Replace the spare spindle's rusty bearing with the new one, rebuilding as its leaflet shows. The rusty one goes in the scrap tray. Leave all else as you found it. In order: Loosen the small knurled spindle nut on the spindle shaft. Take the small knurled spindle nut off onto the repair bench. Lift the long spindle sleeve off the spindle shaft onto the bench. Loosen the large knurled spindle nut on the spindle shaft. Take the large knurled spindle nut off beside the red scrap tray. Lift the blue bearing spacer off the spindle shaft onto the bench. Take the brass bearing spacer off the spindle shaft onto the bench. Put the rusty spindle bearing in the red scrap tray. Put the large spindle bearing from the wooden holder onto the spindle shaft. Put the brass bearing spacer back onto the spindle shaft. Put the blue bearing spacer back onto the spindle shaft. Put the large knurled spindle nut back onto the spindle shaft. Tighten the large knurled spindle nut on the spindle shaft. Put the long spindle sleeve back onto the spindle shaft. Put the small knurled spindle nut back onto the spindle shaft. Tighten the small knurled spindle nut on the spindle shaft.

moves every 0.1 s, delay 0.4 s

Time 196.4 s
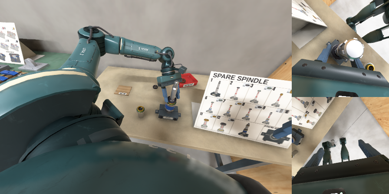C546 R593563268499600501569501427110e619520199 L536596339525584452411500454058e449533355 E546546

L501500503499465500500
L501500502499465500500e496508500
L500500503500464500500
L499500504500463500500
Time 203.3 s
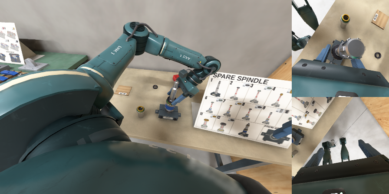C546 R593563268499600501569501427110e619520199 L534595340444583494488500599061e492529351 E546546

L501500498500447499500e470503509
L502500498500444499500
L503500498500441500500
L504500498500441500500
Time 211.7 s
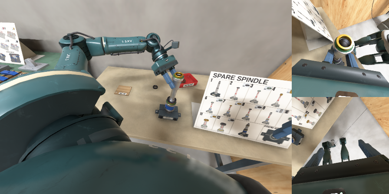C546 R593563268499600501569501427110e619520199 L536573339550562440423500436034e436538352 E546546

L500517500
L500524500
L500528500
L500528501
L500523501
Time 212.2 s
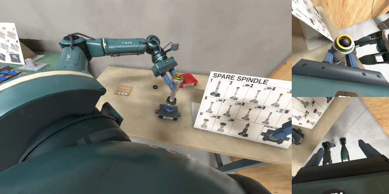C546 R592563268499600501569501427110e619520199 L536575339550562440423501436034e436538352 E546546

L500518500
L500512500
L500508500e501499501
Le500497500
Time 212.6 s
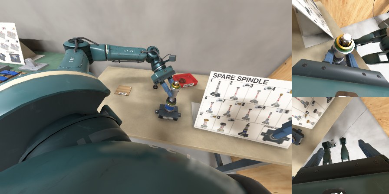C546 R592563268499600501569501427110e619520199 L536587339550562439423500437034e437541352 E546546

hold
hold
hold
L500503500500500500527
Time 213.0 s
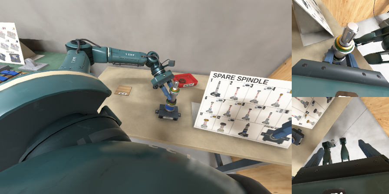C546 R593563268499600501569501427110e619520199 L536591339550562439423500436034e438542352 E546546

hold
hold
hold
hold
hold
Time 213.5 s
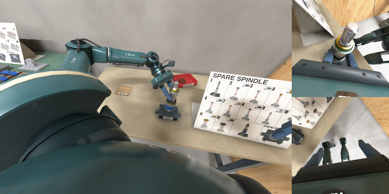C546 R593564268499600501569501427110e619520199 L536592339550562439423501436035e438542352 E546546

L499499501
L496499505501496501500
L492500511503492503500
L485500521505486505500
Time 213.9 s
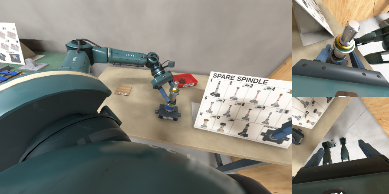C546 R593564268499600501569501427110e619520199 L536592339550562439423500437061e438542352 E546546

L479498529506481507500
L477496534507477509500
L479495535507476510500
L482492536506475510500
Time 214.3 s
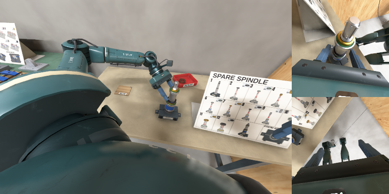C546 R593564268499600501569501427110e619520199 L534592343553565445428500431061e435542351 E546546

L485489538505475511494
L490485538503476511500
L495482538502476511500
L499484537502476512500
